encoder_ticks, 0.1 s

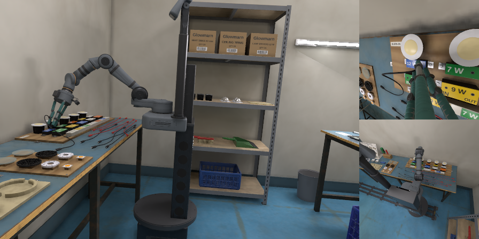R joints 7 -21 41 89 29 47 -70, 668 221 828, 16 47 -87, 69 -69 -25, 24. Torso joints 635. Base. Camera -154 1601 1124, 6 -99 -16, -100 -7 6
2125,1814,2513,3062,2374,2580,1257,24,635,0,0,2048

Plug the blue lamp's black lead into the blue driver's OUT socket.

2120,1817,2502,3068,2361,2579,1276,24,635,0,0,2048
